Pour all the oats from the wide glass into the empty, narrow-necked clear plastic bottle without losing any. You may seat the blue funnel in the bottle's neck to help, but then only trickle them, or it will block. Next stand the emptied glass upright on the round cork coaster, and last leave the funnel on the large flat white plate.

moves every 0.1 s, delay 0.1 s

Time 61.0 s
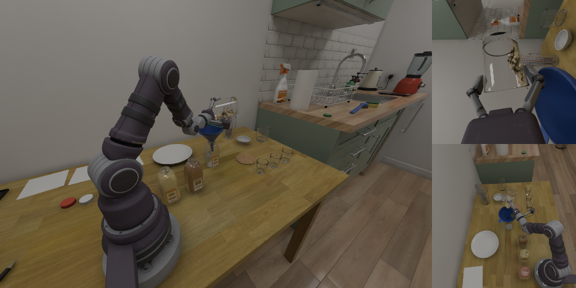C528 R505535392551491586525597495077e475502323

R482500495501499499500
R499499500502499499500
R518499505e494499502
R520498505502500500500e493499503
R504497501
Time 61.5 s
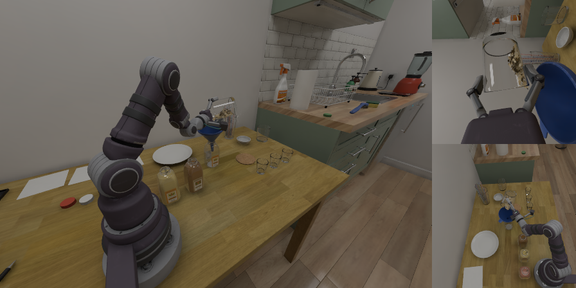C528 R506536392550490586525597497077e474502324

R486499496
R477500494501499500500e514507500
R489499498502499499500
R507498502
R521498505502500500500
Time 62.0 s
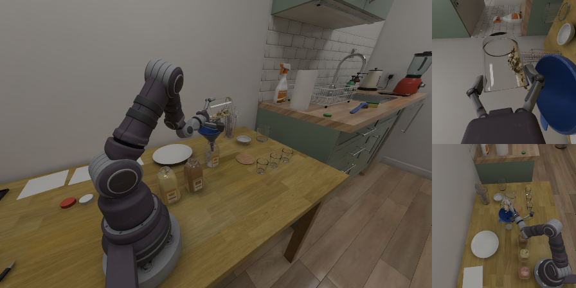C528 R502536391550488586525597499077e476503324

R519497504502500500500
R503497500
R486499497
R477501495501499500500
R485500497
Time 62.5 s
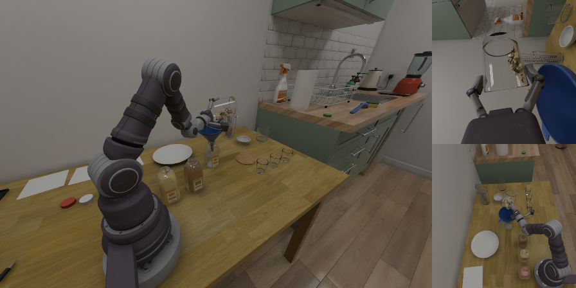C528 R502536391550487586524597500077e477504324

R502499501502499500500
R517498504502500500500e490496502
R523497505502500500500e490497503
R511496502502500500500
R495498498
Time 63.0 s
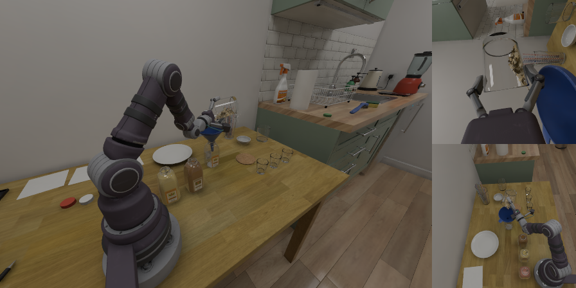C528 R506535392549485586524597503077e476503325

R482501496
R477501495
R486500498501499499500
R503497501502499500500
R515497504
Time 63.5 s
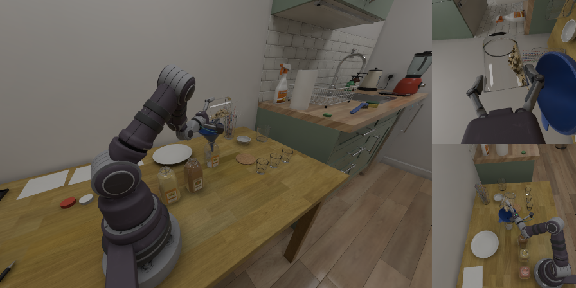C528 R501536391549485586524597504077e481505324

R522496504502500500500
R518496503
R504497500502500499500e502500499
R489500497501500500500e515503493
R479502495
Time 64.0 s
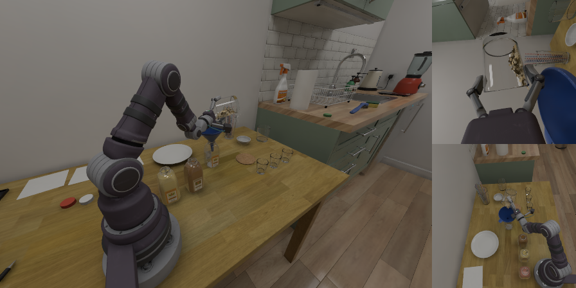C528 R505535391548483586524597506077e477504325

R480500496501499500500
R494497499
R509497502
R520497504501500500500
R521496504
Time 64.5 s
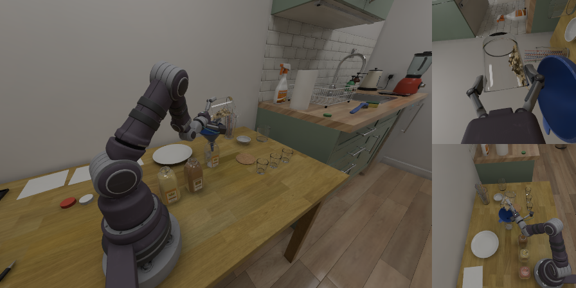C528 R504535391548483586523597507077e477504325

R508497501
R492500498
R481502496
R478501496500500499500
R490498498
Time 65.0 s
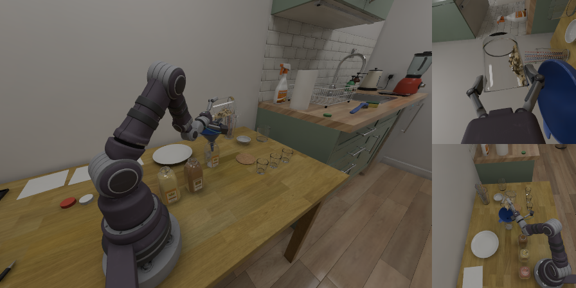C528 R501536391548483586523597506077e481505324

R506497501
R518497504
R523496505e478495509
R512496502
R495499498
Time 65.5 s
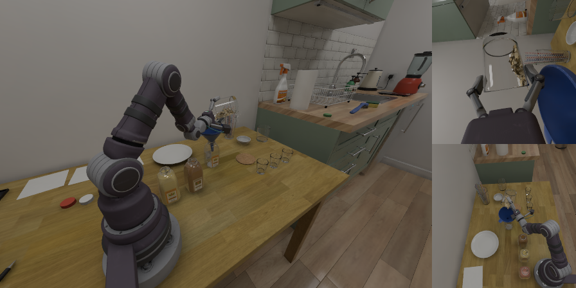C528 R507535392548482586523597507077e475504326

R481501496
R477501495
R488499498
R505497501
R518497504
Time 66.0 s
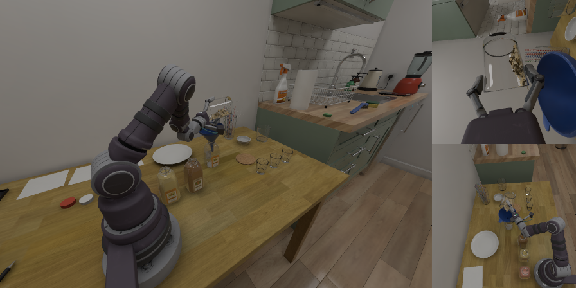C528 R501536391548483586523597507077e481505323

R523496505
R513496502
R496499499
R482501496
R477501495
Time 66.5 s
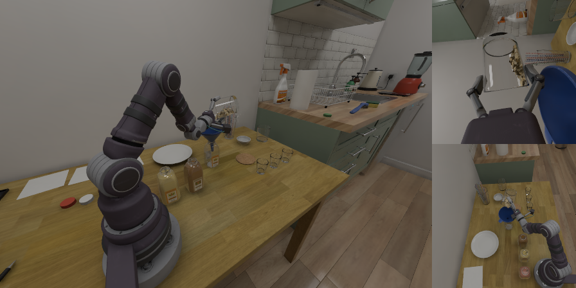C528 R504536391548483586523597506077e477504325

R488498497
R505497501
R518498504e477492509
R523496505501500499500e479495510
R511497502
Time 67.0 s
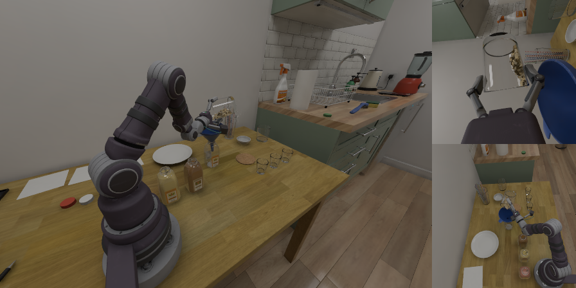C528 R505535392548482586523597507077e476504326

R494499498
R480501495
R478500495
R492498499
R509497503
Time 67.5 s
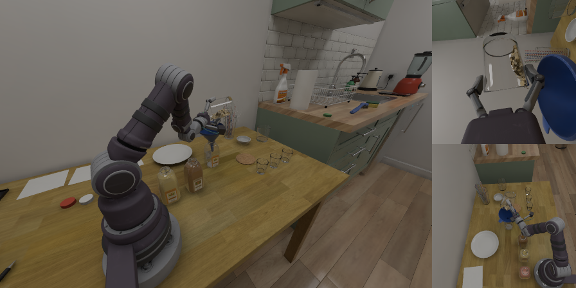C528 R501536390548482586524597507077e483506323

R518497505
R511497502
R500497499
R495498498
hold
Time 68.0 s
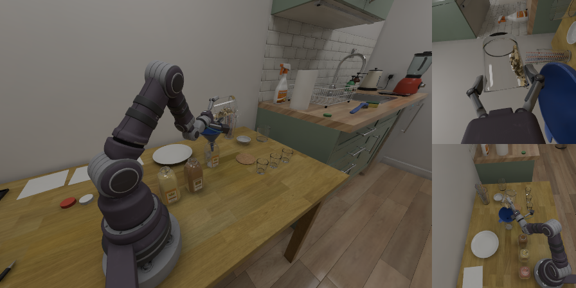C528 R504535391548482586524597507077e477504324

hold
hold
hold
hold
R494502499
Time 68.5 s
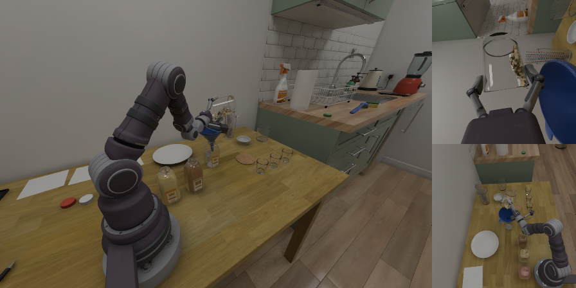C528 R504535391548482586524597507077e478504324

R492501499500501499500
R501500501
R515498504e490497504
R517498505500501499500e486496506
R504498501e499499500
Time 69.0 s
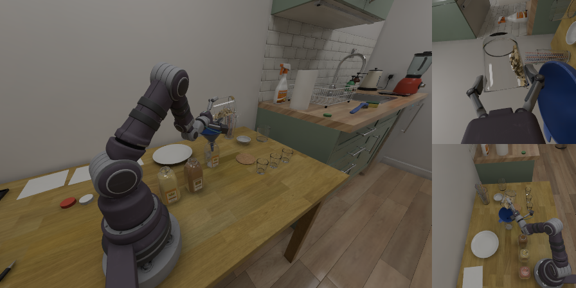C528 R506535392549482585525597506077e478504325

R488500497
R477502494499500500500
R484499496499500499500
R502497500
R518497505
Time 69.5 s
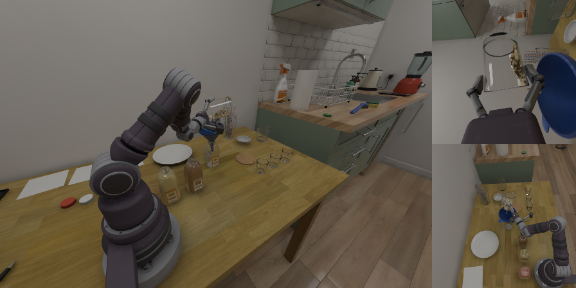C528 R501536391549483585525597505077e484507322

R522496505501501499500e478490509
R508496501
R491500497500501500500
R478502495499500500500
R482500496499500499500
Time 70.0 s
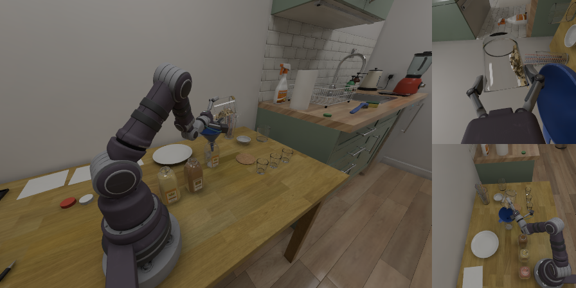C528 R502536391550483585525597504077e484507322

R500498500
R518497504500501499500
R522496505
R507497501
R489500497
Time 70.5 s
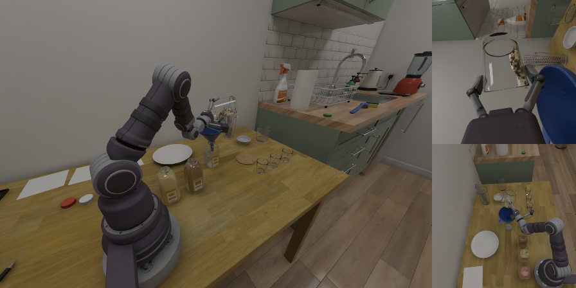C528 R506535392551483585526596503077e480505324

R477501494499500499500
R486498496500500499500
R505497501
R521498505501501500500e477485506
R520496504
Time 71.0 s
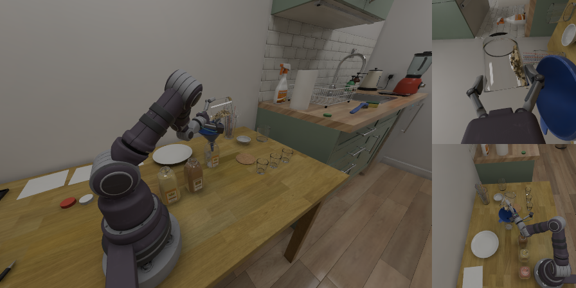C528 R503536391551484585527596503077e483506323

R503498500500501499500
R484501496499501499500
R476500495
R491497497
R511496502
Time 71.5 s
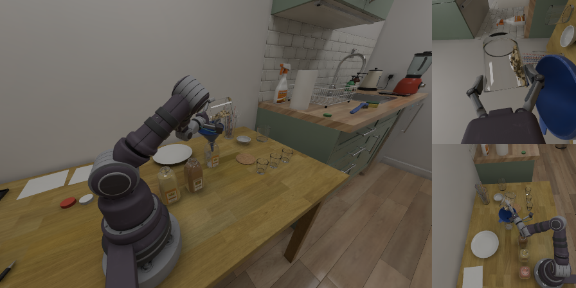C528 R500536391552485584527596501077e491512321

R524497505500501499500
R516495503
R497498498
R480502496499500500500
R479500496
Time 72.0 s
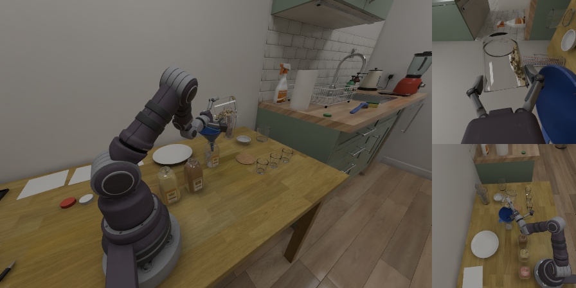C528 R503536391553485584527596500077e487509322

R497497499500500499500
R516497503500501499500e480481502
R524496504
R510497501
R491499497
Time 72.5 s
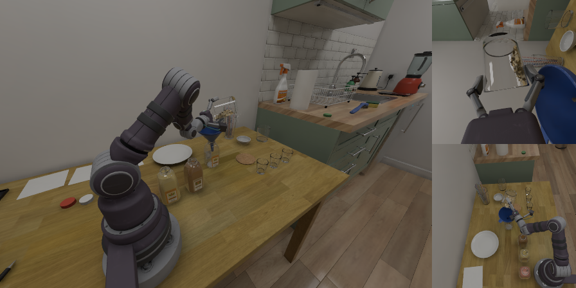C528 R505535392553485584528596499077e484507322

R476502495
R483499497
R502497500500501499500
R519497503500501499500
R524497504
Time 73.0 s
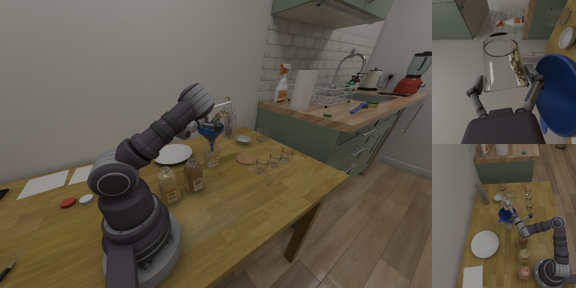C528 R502536391553486583528596498077e488511322

R511495501
R492498498
R477502496
R481500496
R499497499
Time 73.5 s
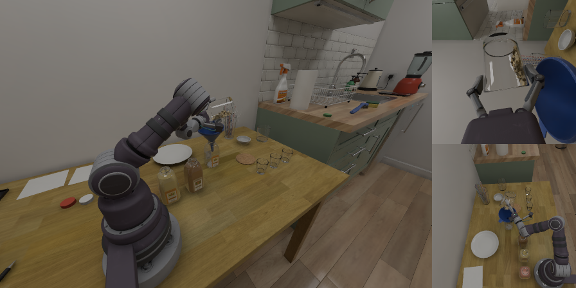C528 R500536391554486583528596498077e493516322

R516497502e473469501
R525497504e464464502
R515496501
R496498498
R480501496
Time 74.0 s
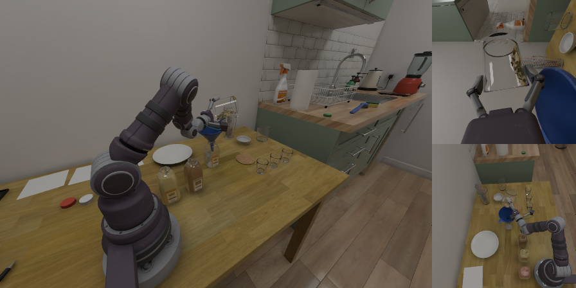C528 R505536391554486583528596498077e485508322

R477499496
R492497498
R510498501
R522498504
R523496503
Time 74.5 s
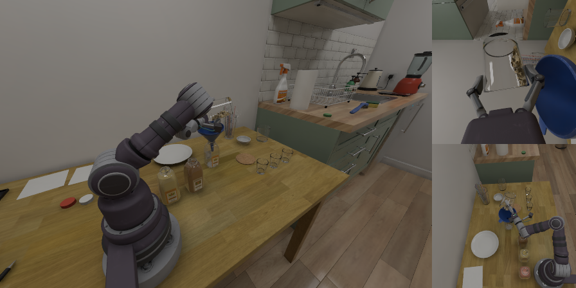C528 R503536391554486583528596498077e487510323

R508495500
R490498497
R477502497500499499500
R479499497
R495498499
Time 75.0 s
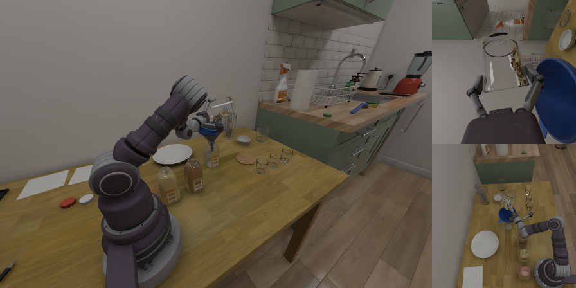C528 R500536391553486583528596498077e491514323

R512498501
R523498503501501499500
R522495503e477480501
R507496500501501500500e497496498
R490499498
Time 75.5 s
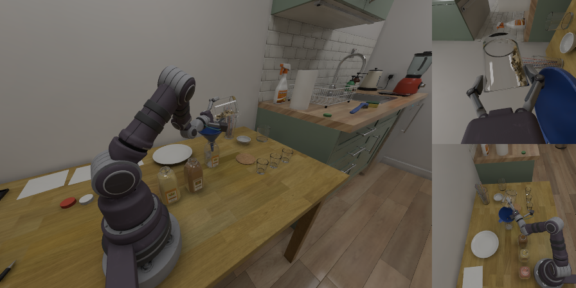C528 R506535392554485583529596499077e483506323

R478502497499499500500
R478499496500499500500
R492497498501500499500
R509497501
R519498504
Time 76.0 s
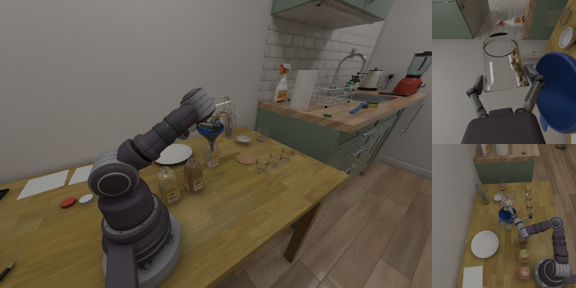C528 R501536391553485583529596499077e490513323

R517497502501501500500
R506496499
R497497498
hold
hold
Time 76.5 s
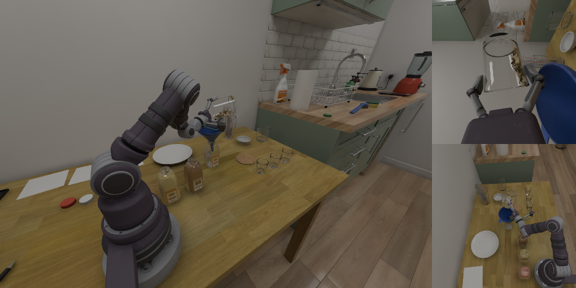C528 R503535391554485583528596499077e485509323

hold
hold
hold
R494500499499499499500
R491501499498498499500
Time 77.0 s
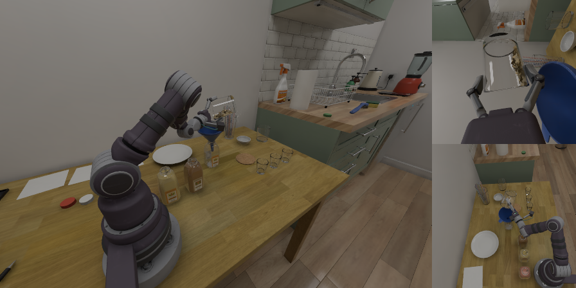C528 R503535391554485583529596499077e486509323

R499502501
R511501504499499499500e481484499
R520498505499499499500e477482499
R512496502
R494498498499499500500
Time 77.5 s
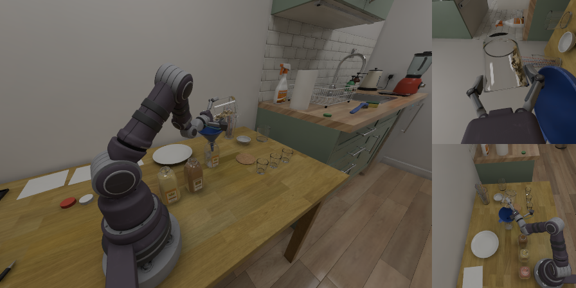C528 R506535392552487585529596497077e480505323

R478501495498499500500
R480501495498498499500
R496498499
R512498504
R521497507499499499500
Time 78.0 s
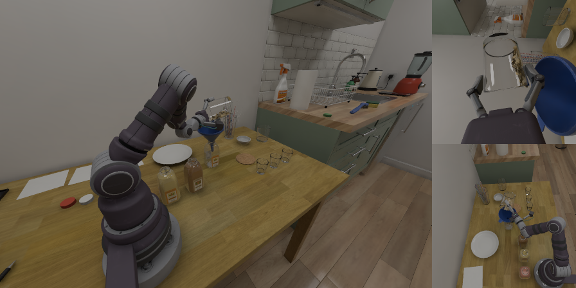C528 R502536391550489586530595495077e481505322

hold
R497497498499499499500
R479500493499499499500
R482500494498499499500
R499499501
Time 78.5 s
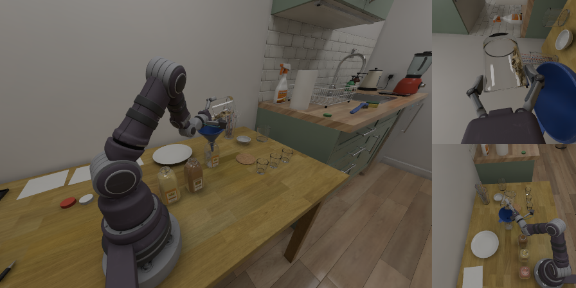C528 R501536391549491587530595493077e479503322

R516498506499499499500
R520498508499498499500
R502497501
R481499493499498499500
R484500494498498499500
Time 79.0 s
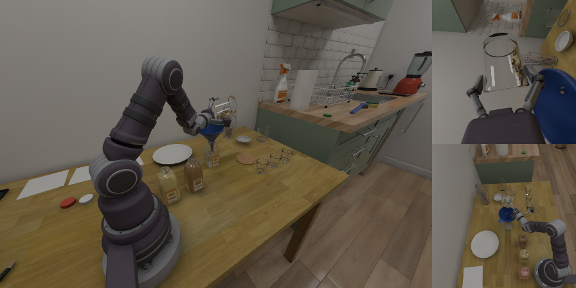C528 R503535392547492588531595492077e477501321

R504499502
R520499509499498499500
R507498504499498498500
R485499494498498498500
R488500496
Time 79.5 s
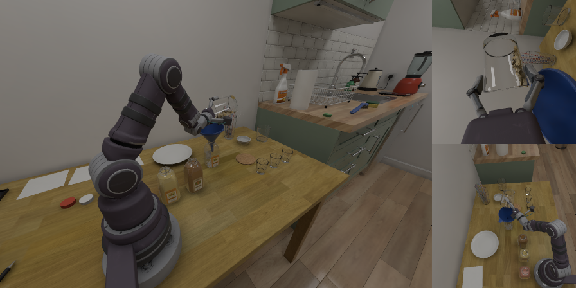C528 R503535392544494589533594490077e476501321

R510499505498498499500
R512499506498498498500
R491499496498497498500
R488499495498498498500
R507499505498498499500
